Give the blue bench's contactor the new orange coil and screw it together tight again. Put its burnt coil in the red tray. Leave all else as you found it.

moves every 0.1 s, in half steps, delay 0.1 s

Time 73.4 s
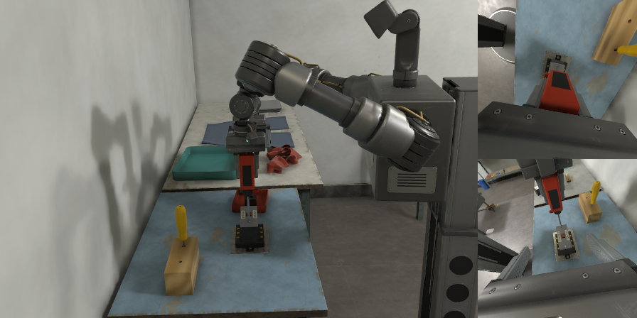C519 R504623621500557418400500500110e559582715 L502630577500600498400500500042e514542520

hold
L500508500
L500510500
hold
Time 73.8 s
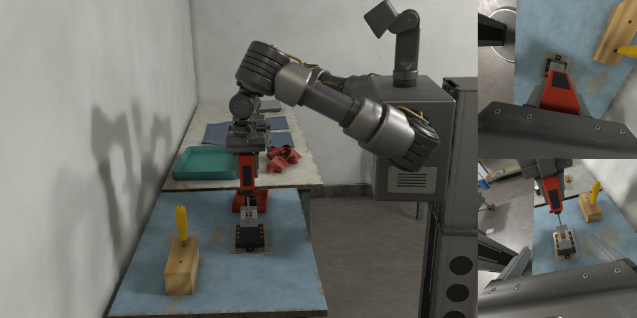C519 R504623621500557418400500500110e559582715 L501630577500600498400500498042e514542520

hold
hold
hold
hold
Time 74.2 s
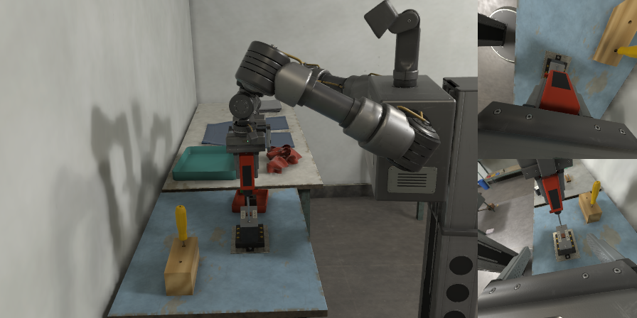C519 R504623621500557418400500500110e559582715 L501630577500600498400500498042e514542520

hold
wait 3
L500490500
L497472496
L486460486
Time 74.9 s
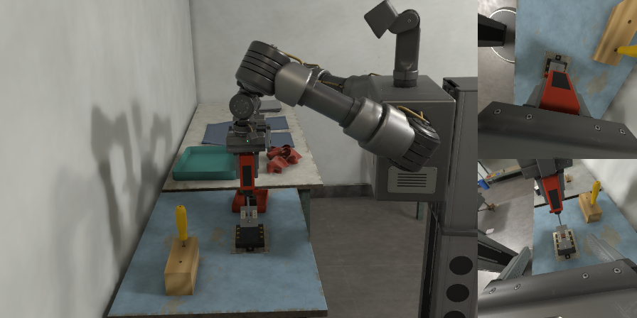C519 R504623621500557418400500500110e559582715 L502630577500600498400500499042e514542520

L471458468
L451480445
L430494428e501496455
L418502420
